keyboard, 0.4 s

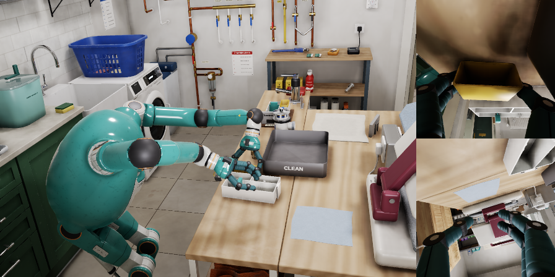R 100 754 1280, 87 45 -22, 35 -24 91, 43, tips 0 -31 145, 12 30 147, -12 29 146. L 91 870 1578, -24 88 -42, 86 0 -50, 89, tips 0 56 145, 12 -50 146, -12 -50 146. Base. Camera 899, -3 41 91, 100 8 0

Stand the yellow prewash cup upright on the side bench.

L> a1 r2 x17 thumb 0 -10 1 index 0 5 1 middle 0 6 0
